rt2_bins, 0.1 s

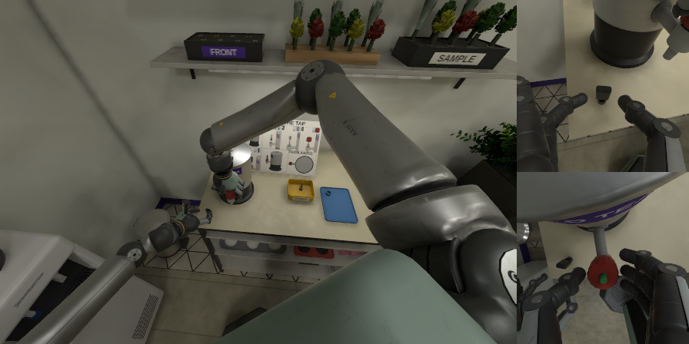R 586 -113 171, 15 -7 -99, -48 -88 -1, 45, tips 0 -32 145, 23 30 146, 0 31 147, -23 30 146. L 596 15 84, 57 -55 -61, -69 -72 1, 39, tips 0 29 145, 23 -96 135, 0 -28 146, -23 -103 129. Base. Head -25 47. Camera 129 -32 779, 62 -28 -73, -42 -91 0

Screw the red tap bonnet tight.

0 128 129 128 128 128 128 189 128 128 128 128 128 128 128 125 128 128 126 128 128 128 128 128 128 128 176 128 128 128 128 128 128 128 128 128 128 128 128 128 128 128 128 128
